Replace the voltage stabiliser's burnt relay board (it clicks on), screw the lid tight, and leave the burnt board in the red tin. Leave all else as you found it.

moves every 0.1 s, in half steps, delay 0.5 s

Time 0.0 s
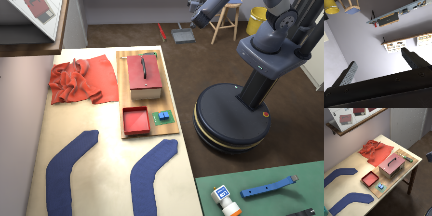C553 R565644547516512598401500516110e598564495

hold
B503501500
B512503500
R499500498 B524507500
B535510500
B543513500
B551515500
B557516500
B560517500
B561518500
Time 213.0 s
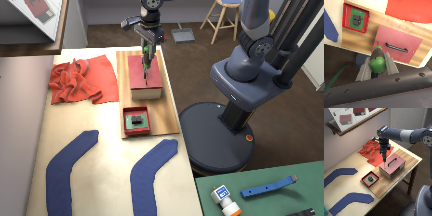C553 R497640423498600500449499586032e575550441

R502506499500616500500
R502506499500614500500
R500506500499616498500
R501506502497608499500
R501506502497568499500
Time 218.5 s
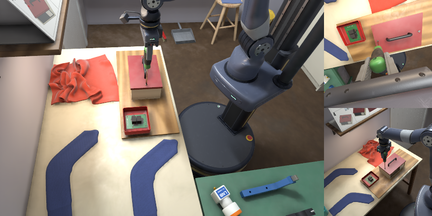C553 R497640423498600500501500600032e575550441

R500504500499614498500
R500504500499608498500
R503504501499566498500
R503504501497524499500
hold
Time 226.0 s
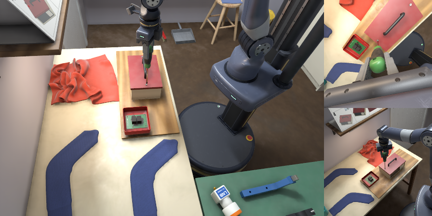C553 R497639423499600500517500599032e575550441

R499498503500386500500
R499500503500388500500
R498500501500386500500
R500498500500388500500
R500498500501386502500
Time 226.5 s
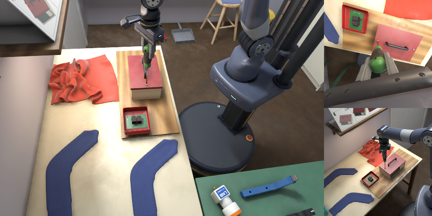C553 R497639424498600500421499561032e575550441

R500498500501386502500
R500500500500386500500
R500500500500386500500
R500502500500386500500
R500502500500394500500
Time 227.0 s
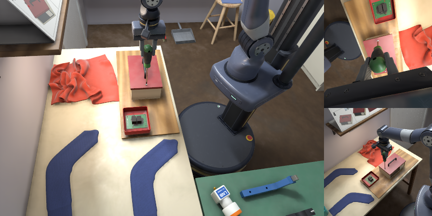C553 R497639424498600500409498459032e575550441

R500504500500434500500
R500506500500486500500
R503506501500544500500
R503506501500592500500
R503504501498610501500
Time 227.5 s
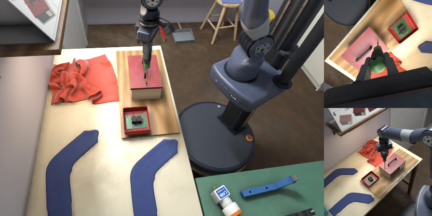C553 R497639423498600499491499400032e575550441

R501504502498614501500
R501506502497616499500
R501506502497616499500
R503506501498614501500
R504506500500614500500
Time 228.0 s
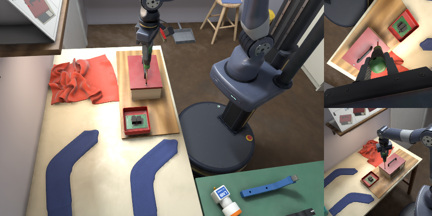C553 R497640424497600500447498415032e575550441

R503506501500614500500
R503506501498614501500
R503506501498614501500
R503506501498614501500
R502506499499614498500
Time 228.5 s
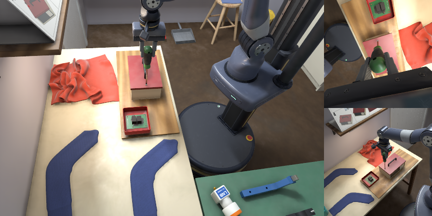C553 R497640424498600501400497507032e575550441

R502506499499614498500
R502506499500614500500
R503506501498616501500
R501506502498614501500
R500506500500616500500
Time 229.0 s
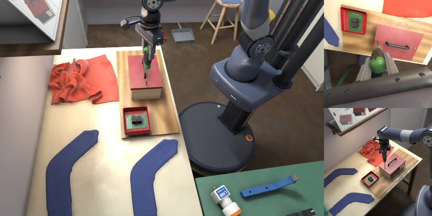C553 R497640423498600500459499591032e575550441

R500506500500616500500
R500506500500616500500
R500506500499616498500
R500506500499608498500
R501506502500566500500
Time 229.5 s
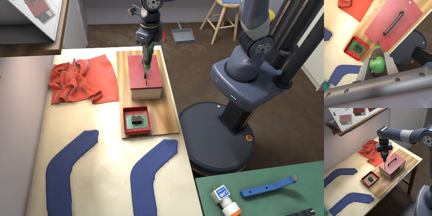C553 R497640423498600500561501579032e574551441

R503506501500524500500
hold
hold
R501496502
R501490502499492498500
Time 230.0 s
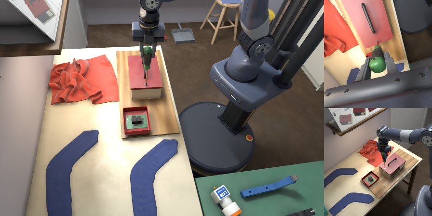C553 R497640423498600500600502499032e574551441

R503490501499452498500
R503494501500410500500
R504498502500390500500
R504500502500388500500
R502498503500386500500
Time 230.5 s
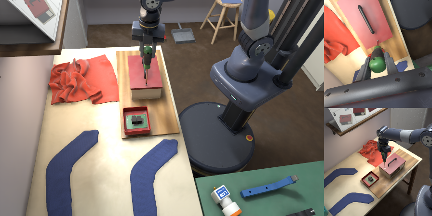C553 R497640423499600499600501499032e574551441

R501498502502386499500
R501498502502388499500
R501500502500386500500
R502500503500386500500
R502498503500386500500
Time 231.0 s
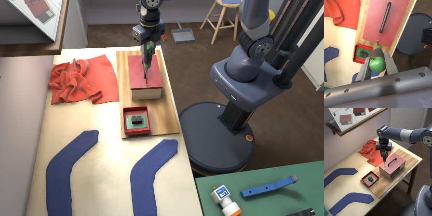C553 R497639423499600499556501583032e575550441

R499498503500386500500
R499498503500388500500
R499500503500386500500
R499500503500386500500
R500498500503388501500
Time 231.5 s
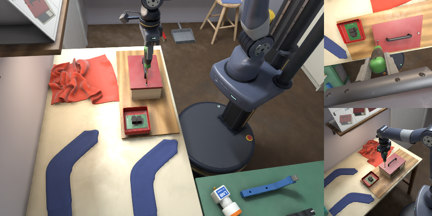C553 R498639423498600500453499588032e575550441

R500498500501386502500
R500498500500388500500
R498498501500386500500
R499500498500388500500
R500502500500388500500
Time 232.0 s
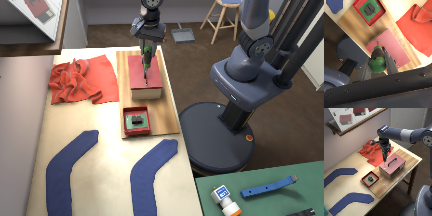C553 R497639424498600500400498501032e575550441

R500502500500386500500
R500502500500394500500
R500504500500434500500
R502506499500484500500
R503506501500544500500
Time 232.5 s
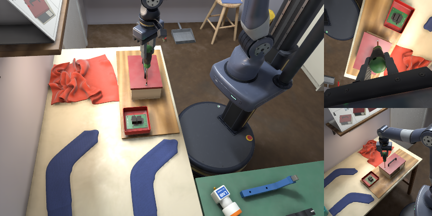C553 R497639424498600499451498413032e575550441

R503504501497590499500
R502504503497610499500
R503504501499614498500
R503504501499616498500
R503504501497614499500
